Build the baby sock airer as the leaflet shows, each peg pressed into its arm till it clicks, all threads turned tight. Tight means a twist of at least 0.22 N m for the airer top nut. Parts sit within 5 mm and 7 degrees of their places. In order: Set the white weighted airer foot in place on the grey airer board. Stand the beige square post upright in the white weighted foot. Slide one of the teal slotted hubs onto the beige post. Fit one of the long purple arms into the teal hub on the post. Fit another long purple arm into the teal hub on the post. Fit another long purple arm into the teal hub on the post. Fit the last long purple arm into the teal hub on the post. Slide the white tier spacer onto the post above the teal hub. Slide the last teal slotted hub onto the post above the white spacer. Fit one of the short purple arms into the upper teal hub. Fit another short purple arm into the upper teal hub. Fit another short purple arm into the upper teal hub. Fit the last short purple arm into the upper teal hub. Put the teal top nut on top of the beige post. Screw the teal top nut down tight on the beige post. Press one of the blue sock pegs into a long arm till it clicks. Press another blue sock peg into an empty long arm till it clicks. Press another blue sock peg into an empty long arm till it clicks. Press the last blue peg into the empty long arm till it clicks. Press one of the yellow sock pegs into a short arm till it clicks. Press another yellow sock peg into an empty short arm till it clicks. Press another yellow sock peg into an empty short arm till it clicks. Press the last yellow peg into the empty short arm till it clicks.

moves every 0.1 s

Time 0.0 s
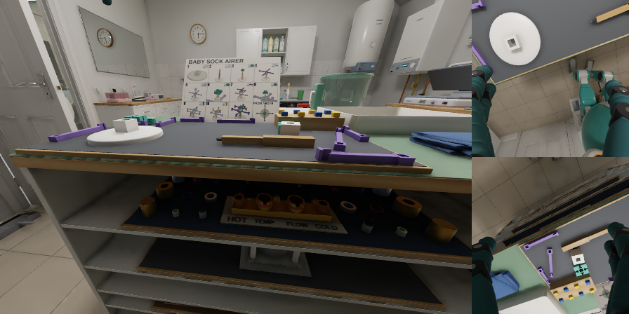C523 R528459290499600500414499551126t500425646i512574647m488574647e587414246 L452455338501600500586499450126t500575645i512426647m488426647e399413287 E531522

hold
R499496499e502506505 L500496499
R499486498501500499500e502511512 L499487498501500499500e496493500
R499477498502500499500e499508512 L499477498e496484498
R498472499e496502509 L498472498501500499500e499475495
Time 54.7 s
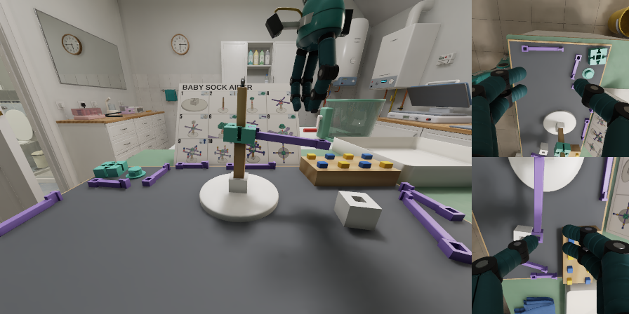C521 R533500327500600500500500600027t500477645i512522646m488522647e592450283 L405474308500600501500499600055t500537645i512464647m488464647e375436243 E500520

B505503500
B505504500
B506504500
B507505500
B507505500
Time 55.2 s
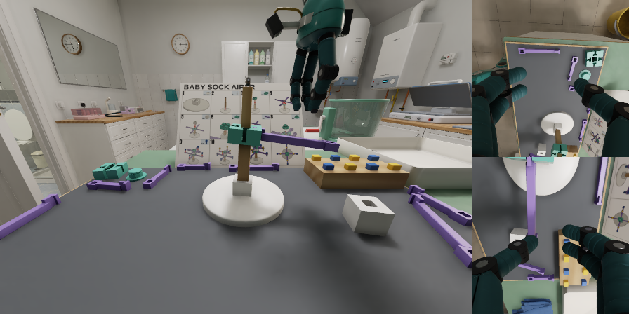C521 R533500327500600500500500600027t500477645i512522646m488522647e592450283 L405474308500600501500499600055t500537645i512464647m488464647e375436243 E500520

B508506500
B508506500
B508506500
B508506500
B509506500
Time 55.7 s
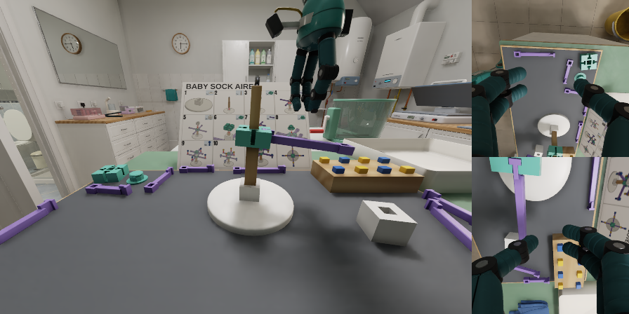C521 R533500327500600500500500600027t500477645i512522646m488522647e592450283 L405474308500600501500499600055t500537645i512464647m488464647e375436243 E500520

B509506500
B509506500
B508506500
B508506500
B508506500
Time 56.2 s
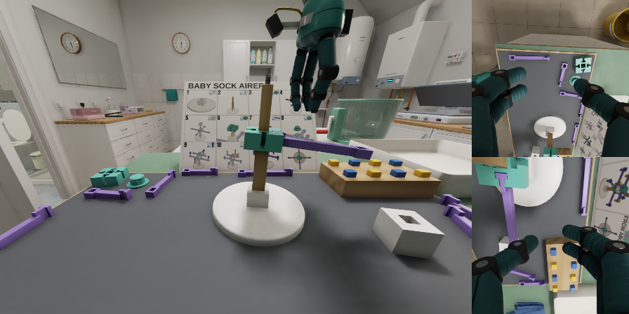C521 R533500327500600500500500600027t500477645i512522646m488522647e592450283 L405474308500600501500500600055t500537645i512464647m488464647e375436243 E500520

B508506500
B507505500
B507504500
B506504500
B506504500
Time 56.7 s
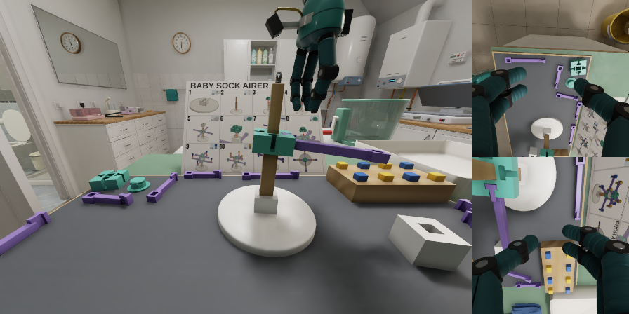C521 R533500327500600500500500600027t500477645i512522646m488522647e592450283 L405474308500600501500499600055t500537645i512464647m488464647e375436243 E500520

B505504500
B504503500
B503502500
B502502500
B502501500
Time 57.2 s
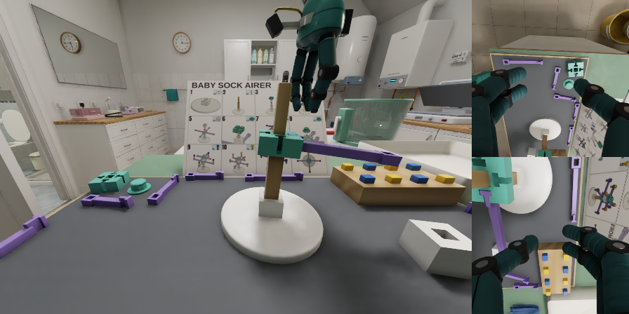C521 R533500327500600500500500600027t500477645i512522646m488522647e592450283 L405474308500600500500500600055t500537645i512464647m488464647e375436243 E500520

hold
hold
hold
hold
hold
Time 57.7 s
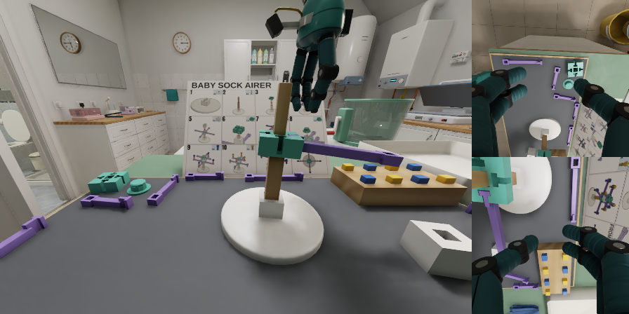C521 R533500327500600500500500600027t500477645i512522646m488522647e592450283 L405474308500600501500499600055t500537645i512464647m488464647e375436243 E500520

hold
hold
hold
R500513507
R499528515
R499542521
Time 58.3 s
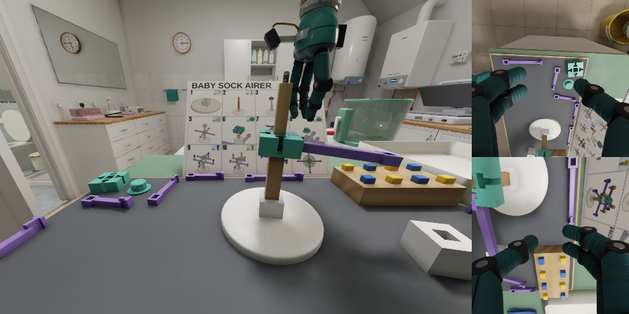C521 R533506330500600499500501600027t500477645i512522646m488522647e591454285 L405474308500600501500499600055t500537645i512464647m488464647e375436243 E500520

R499548525
R499548524
R499543521501499501500
R499534514e491516504
R500526508
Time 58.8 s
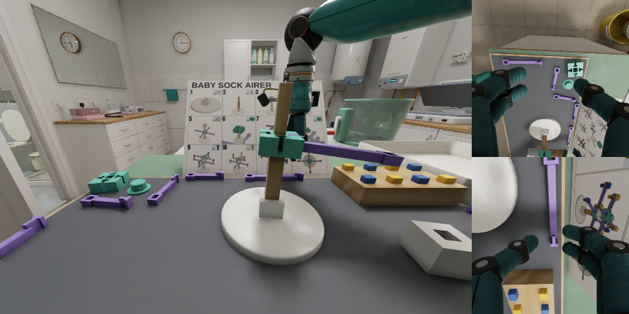C521 R533529342500600499499501600027t500477645i512522646m488522647e584466288 L405474308500600501500499600055t500537645i512464647m488464647e375436243 E500520

R500513503
hold
hold
hold
R500513500500501500500
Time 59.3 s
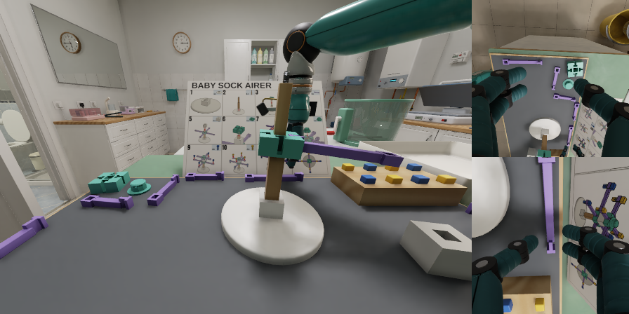C521 R533533343500600500499500600027t500477645i512522646m488522647e584468289 L405474308500600501500499600055t500537645i512464647m488464647e375436243 E500520

R500525500
R500527500
R500520501
R500511500
hold
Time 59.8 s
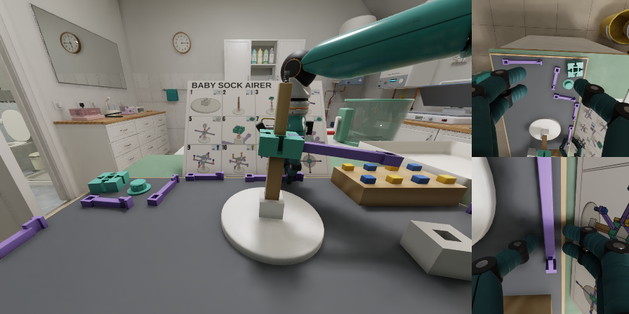C521 R533543343500600500500500600027t500477645i512522646m488522647e583474289 L405474308500600500500500600055t500537645i512464647m488464647e375436243 E500520

hold
Rt500504500i500496500m500496500
Rt500505500i500495500m500495500
Rm500495500
Rt500505500i500495500m500495500
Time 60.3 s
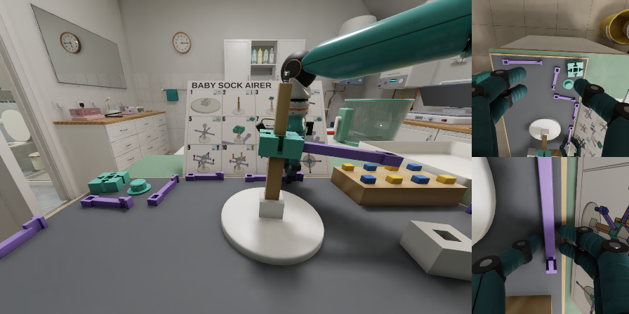C521 R533544343500600500500500600018t500482645i512517646m488517647e583474289 L405474308500600501500499600055t500537645i512464647m488464647e375436243 E500520

R500500500t500505500i500495500m500495500
Rt500505500i500495500m500495500
Rt500505500i500495500m500495500
Rt500502500i500495500m500495500
Rt500504499i500497499m500496499
Rt500513494i500491496m500490495
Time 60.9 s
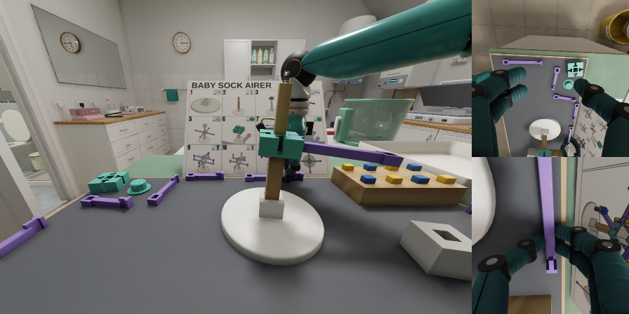C521 R533543343500600500500500600008t500486646i512512647m488512647e583474289 L405474308500600501500499600055t500537645i512464647m488464647e375436243 E500520

Rt500522489i500485493m500484492
Rt500524487i500483492m500482491
R499498500i500482491m500482491
R496489499
R491478497500501500500
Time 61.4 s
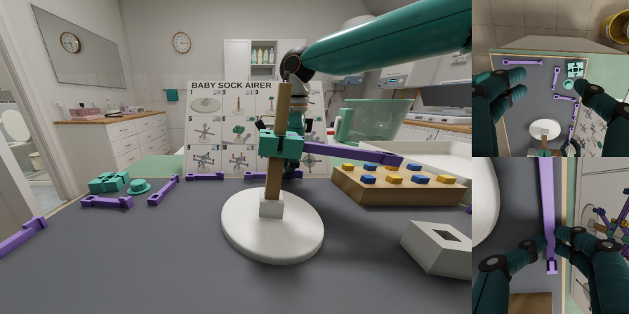C521 R532542342500600500500500600006t500488645i512511646m488511646e583473289 L405474308500600500500500600055t500537645i512464647m488464647e375436243 E500520

R481469495501502500500i500482492e492481503
R471463493501502500500
R466460491501502500500
R466459490501503499500
R465459490
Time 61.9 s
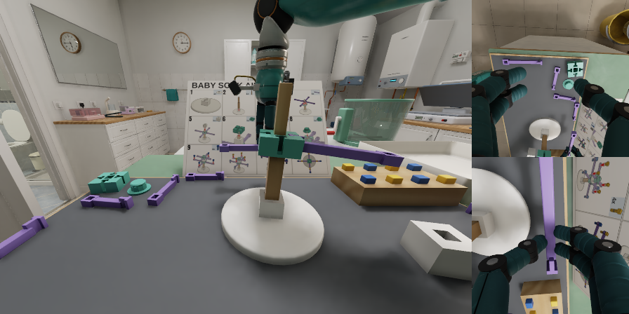C521 R516520338500600502505498600006t500488645i512511646m488511646e575463291 L405474308500600500500500600055t500537645i512464647m488464647e375436243 E500520

R466460490501502500500
R467461486501503500500e478477500
R469464480501503500500e482476498
R478474467501503500500
R489485456501503500500
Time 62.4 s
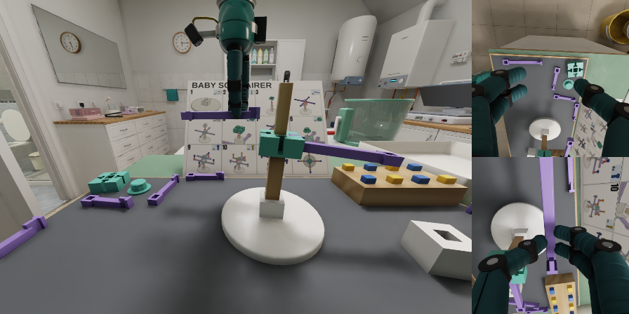C521 R501502325501600504510496599006t500488645i512511646m488511646e566451290 L405474308500600500500500600055t500537645i512464647m488464647e375436243 E500520

R498494455501503500500
R502500460
R501506472500501501500
R500510484
R501508493499501500500
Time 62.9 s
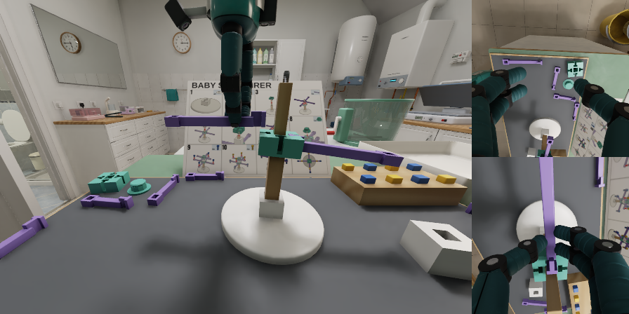C521 R501504309500600506512494599006t500488645i512511646m488511646e573450289 L405474308500600500500500600055t500537645i512464647m488464647e375436243 E500520

hold
hold
hold
R501499500500500502500
R503499500500500504500
R505500500501501504500
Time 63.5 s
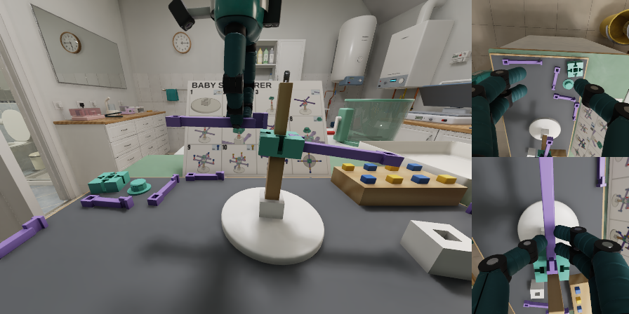C521 R501504309498600505513495599006t500488645i512511646m488511646e575451289 L405474308500600501500499600055t500537645i512464647m488464647e375436243 E500520

R505500500500501504500
R503501500
R501503500e503498499
R500503500
R499503500
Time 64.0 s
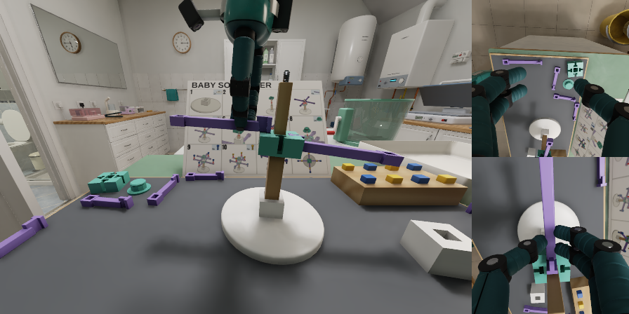C521 R503505309494600505514495599006t500488645i512511646m488511646e578451288 L405474308500600500500500600055t500537645i512464647m488464647e375436243 E500520

R500504500
R500504500
hold
hold
hold
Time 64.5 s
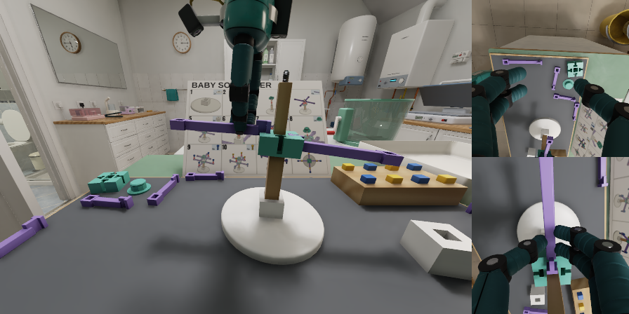C521 R502506309494600505514495599006t500488645i512511646m488511646e578452289 L405474308500600501500499600055t500537645i512464647m488464647e375436243 E500520

R500505500501500500500
R499510500
R499512500501499500500
R499509500
R500505500
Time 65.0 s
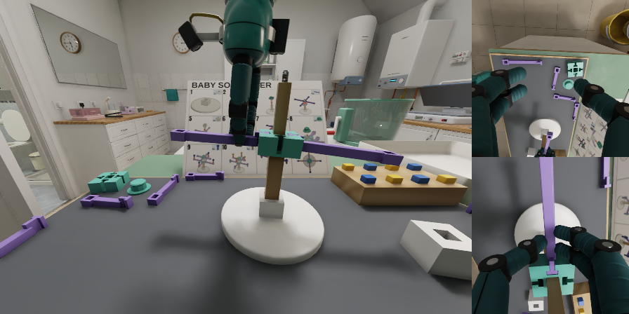C521 R502511309494600507513494599006t500488645i512511646m488511646e578454289 L405474308500600500500500600055t500537645i512464647m488464647e375436243 E500520

hold
hold
R500500500
Rt500517492i500486494m500486495 L501502500500498500500t500496500i500504500m500505500
Rt500506497i500495498m500495498 L503511496500491500500t500488500i500512500m500512500
R500501500t500499500i500501500m500501500 L506523492500481500500t500488500i500512500m500512500
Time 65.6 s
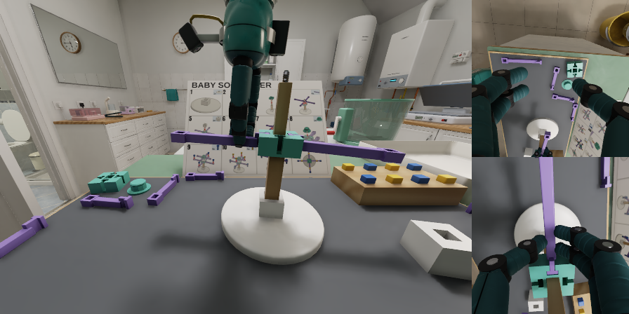C521 R502511309494600507513494599006t500488645i512512646m488512647e578454289 L406476308500600501494499600047t500532646i512468647m488469647e374437242 E500520

Rt500498500i500502500m500502500 L509535489500471500500t500497499i500502499m500503499
R500500500t500497500i500503500m500503500 L512543487500464500500t500490497i500508498m500509498
R500499500t500496500i500504500m500504500 L514546485500461499500t500498500i500502500m500503500
R500496500t500492500i500508500m500508500 L514546484500460499500t500490498i500509499m500509498
R500487500 L514546484500460499500t500501502i500501501m500500501
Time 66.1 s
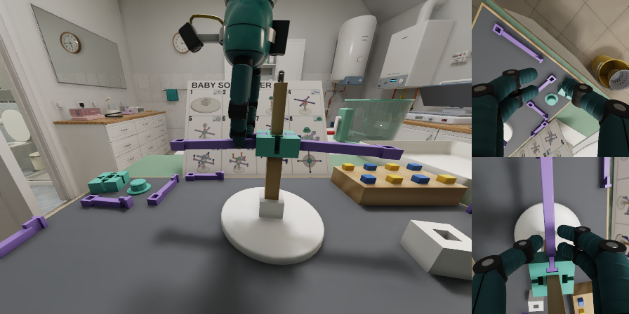C521 R502510309494600507513494599018t500482645i512517647m488517647e578454289 L412498301500600500435500576026t500521644i512478646m488479646e371441238 E500520

R500475500 L514546485500460500500t500497499i500503499m500503499e499505499
R500461500 L514547485500460500500t500504502i500498501m500497501
R502452501 L514545485500461499500t500503501
R511451501500496499500 L511542486500465499500t500503501
R522456500500490499500 L509536490500471500500
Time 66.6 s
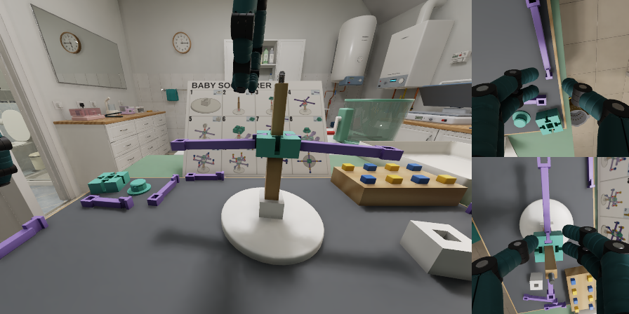C521 R504490309494600507511494599027t500477645i512522647m488522647e578444286 L419523293500600500401500514027t500523645i512478647m488479646e370446240 E500520

R537470500500483498500 L507528494500482500500
R548485501500478498500 L504520497500491500500
R553493501500476498500e541502483 L501511498
R554494501500476497500e540502481
R553494500500476497500e536503480 L500500500
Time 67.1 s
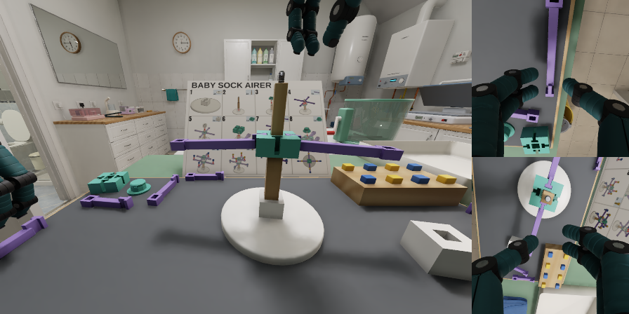C521 R529480309495600506472493596027t500477645i512522647m488522647e598443278 L421533291500600500400500496028t500523645i512478647m488478646e370448243 E500520

R554496500499475497500e534506479
R554494501499475497500e532504477
R554495501499476497500e530499474
R554495500499475497500e527494472
R553493500500475498500
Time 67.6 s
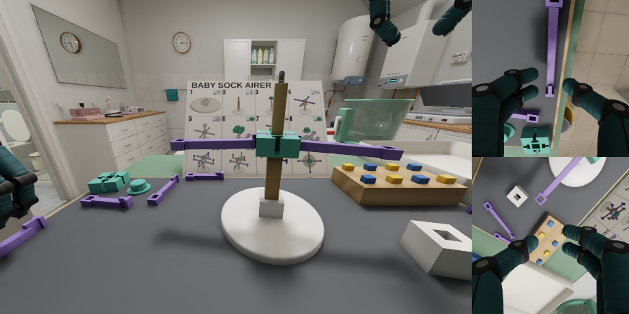C521 R559477310497600503432496573027t500477645i512522647m488522647e615443265 L421533291500600500400500496028t500523645i512478647m488478646e370448243 E500520

R553494500499475498500
R554494501499475498500
R552495501499476498500
R549496500499478498500
R541496500499481498500
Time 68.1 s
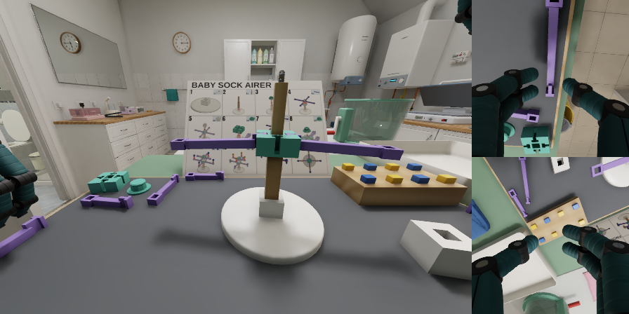C521 R584474310499600501408498540027t500477645i512522647m488522647e626445252 L421532291500600500400500496028t500523645i512478647m488478646e370448243 E500520

R532497501499485499500
R518498501499491499500
R506499500
hold
hold
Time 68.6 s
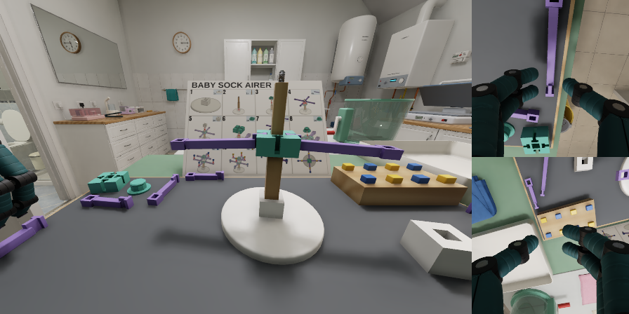C521 R596473310500600500403500522027t500477645i512522647m488522647e627445250 L421533291500600500400500496028t500523645i512478647m488478646e370448243 E500520

L500513500500499500500
L500526501e503506510
L500528500e503506510
L500521500
L499512500
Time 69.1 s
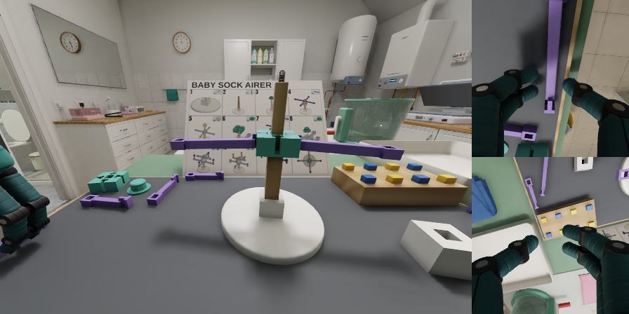C521 R596473310500600500403500523027t500477645i512522647m488522647e627445250 L421543291500600500400500495028t500523645i512478647m488478646e372451247 E500520

hold
L500500500
hold
Lt500496500i500504500m500504500
Lt500495500i500505500m500505500
Lt500495500i500505500
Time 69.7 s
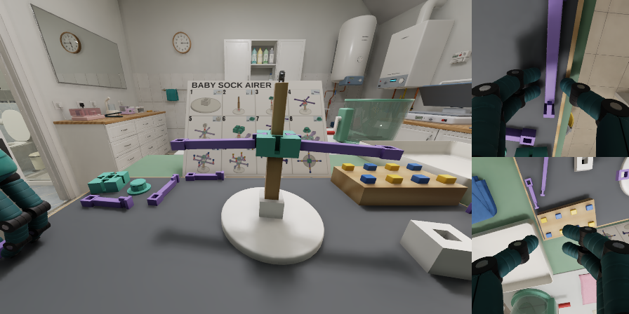C521 R596473310500600500403500523027t500477645i512522647m488522647e627445250 L421544291500600500400500495021t500519645i512482647m488482646e372452247 E500520

Lt500495500i500505500m500505500
Lt500495500i500505500m500505500
Lt500495500i500505500m500505500
Lt500495500i500505500m500505500
Lt500497500i500506500m500505500
Lt500495498i500504498m500503498
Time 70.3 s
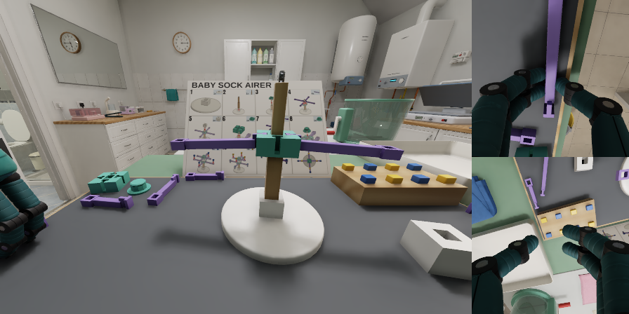C521 R596473310500600500403500523027t500477645i512522647m488522647e627445250 L421544291500600500400500495009t500514646i512488648m488488647e372452247 E500520

Lt500486493i500510495m500510495
Lt500478488i500516492m500516492
Lt500477487i500518491m500517492
L501498500500501500500i500519491m500518492
L505490504500505500500
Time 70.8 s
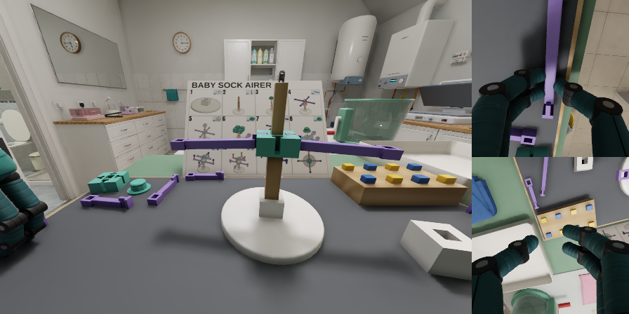C521 R596473310500600500403500523027t500477645i512522647m488522647e627445250 L422543292500600500400500497006t500511644i512488646m488488646e372451247 E500520

L510482510500511500500
L520477521500522501500t500479489
L528475529500532501500
L533474534499537501500
L534475535499538502500e530493535
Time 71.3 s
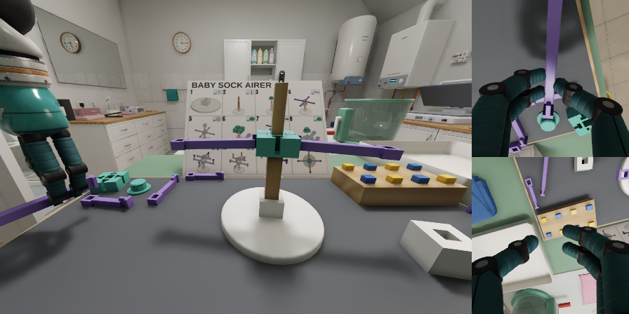C521 R596473310500600500403500523027t500477645i512522647m488522647e627445250 L435530305498600500411499546006t500511644i512488646m488488646e379449258 E500520

L535475535500538502500e532492533
L535475535500538501500e533494530
L534476534499539501500e534496528
L534474535499539501500
L534475535499538501500
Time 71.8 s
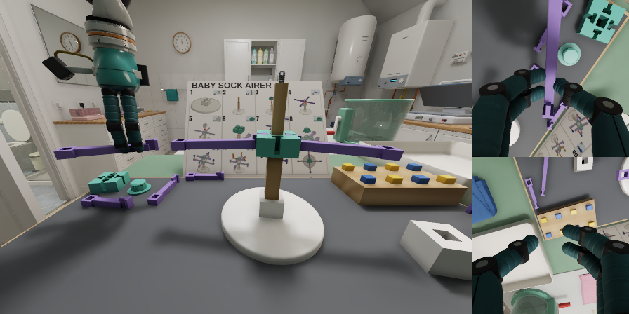C521 R596473310500600500403500523027t500477645i512522647m488522647e627445250 L453517324496600500464499593006t500511644i512488646m488488646e398446275 E500520

L534475535499538502500
L535475534499539502500
L535475533499539501500
L537477528499540501500
L540481519498542502500
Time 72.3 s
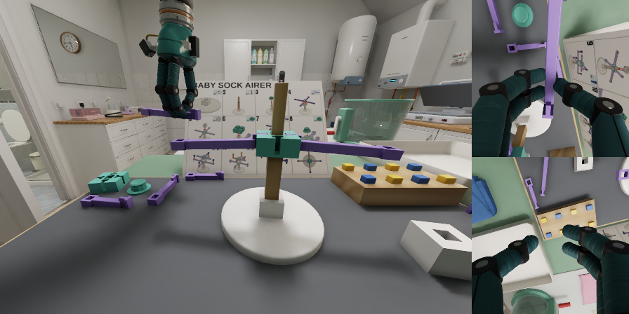C521 R596473310500600500403500523027t500477645i512522647m488522647e627445250 L473504341494600500537502593006t500511644i512488646m488488646e422446286 E500520

L545488502498542502500
L548494486498541502500
L548498477498541502500
R500500500 L548500475498540502500
L549500475497539501500
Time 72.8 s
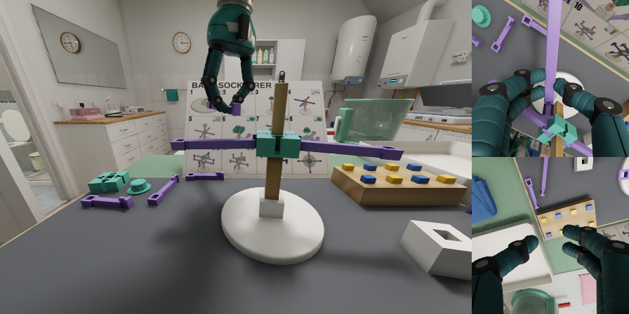C521 R596473310500600500403500523027t500477645i512522647m488522647e627445250 L499501332491600502591508541006t500511644i512488646m488488646e441446288 E500520

L548500476496538501500
L543500478497535501500
L536501481497530501500
L524506487498520501500
L514510493499511500500
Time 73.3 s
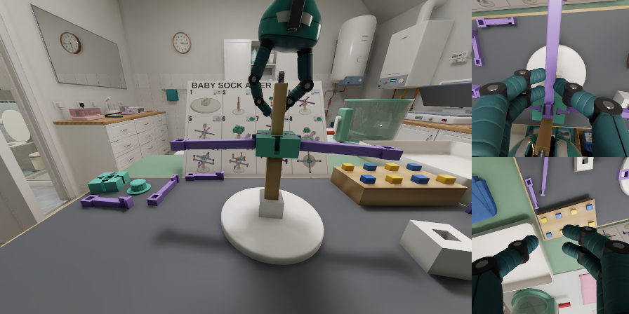C521 R596473310500600500403500523027t500477645i512522647m488522647e627445250 L518503323490599501599510489006t500511644i512488646m488488646e457447287 E500520

L505507498499505500500
L501502500
hold
hold
L499501498500500499500
